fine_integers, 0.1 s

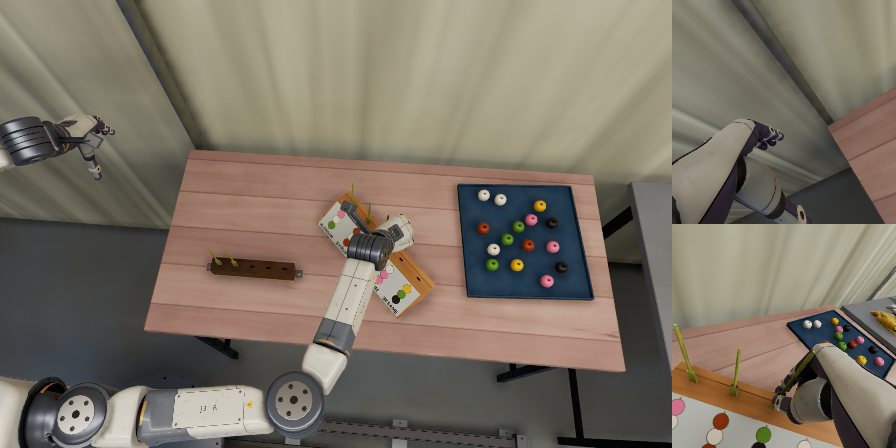R 496 -750 119, 27 14 -95, 53 -85 3, 0, tips 15 40 125, 16 54 126, 7 44 68, -10 41 60, -21 40 55. L 616 -108 306, 0 0 -100, -100 0 0, 96, tips 15 12 123, 21 -106 124, 4 -106 125, -13 -107 122, -28 -104 102. Base. Camera 56 -646 1151, 41 2 -91, 0 -100 -2
49595,-75010,11907,-29263,-8487,-4619,0,1490,3956,12475,1617,5394,12626,658,4374,6813,-966,4084,6036,-2135,4013,5489,61550,-10833,30579,22213,-22211,1,9600,1504,1197,12309,2112,-10565,12424,398,-10618,12530,-1256,-10691,12154,-2816,-10436,10223,0,0,0

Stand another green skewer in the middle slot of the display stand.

49615,-75308,11007,-29253,-8489,-4625,0,1521,4608,12269,1720,4612,12385,655,4369,6876,-973,4098,6006,-2102,4013,5490,61553,-10837,30582,22215,-22212,1,9600,1504,1197,12309,2112,-10565,12424,399,-10618,12530,-1256,-10691,12154,-2816,-10436,10223,-3,-12,1
